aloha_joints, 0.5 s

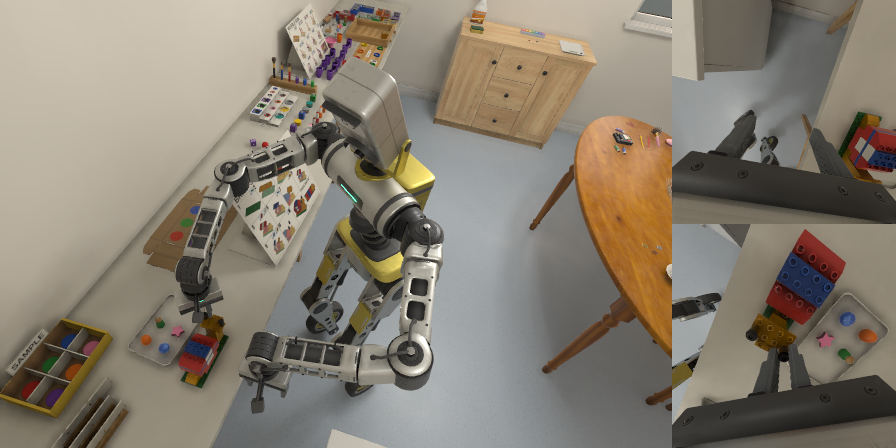R joints 83 5 -97 56 -92 79 -35, 540 -23 899, 0 0 -100, 100 -7 0, 14. L joints 86 49 -98 92 88 -80 -96, 480 251 927, 0 0 -100, 65 -76 0, 75. Torso joints 450. Base. Camera 598 567 1892, -42 -52 -74, -84 54 10
[1.509, 0.847, -1.704, 1.600, 1.527, -1.393, -1.671, 0.68, 1.442, 0.094, -1.699, 0.971, -1.599, 1.378, -0.611, 0.13, 0.450, 0.000, 0.000, 0.000]

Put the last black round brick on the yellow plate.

[1.509, 0.847, -1.704, 1.600, 1.527, -1.393, -1.671, 0.68, 1.429, 0.092, -1.704, 0.961, -1.604, 1.366, -0.616, 0.00, 0.450, 0.000, 0.000, 0.000]
